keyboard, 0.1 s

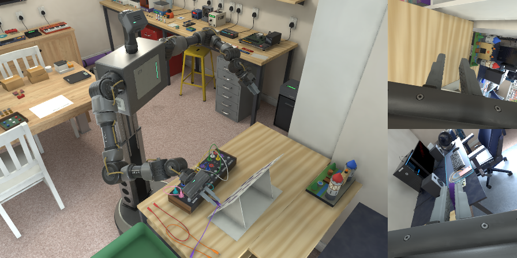R 66 916 723, 72 24 -65, -68 40 -62, 10. L 375 989 1626, 63 71 -33, 42 -66 -61, 24. Base. Camera 2115, -1 62 79, 100 2 0

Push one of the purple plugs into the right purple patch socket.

R> a1 r7 s1 k1 q1 x10
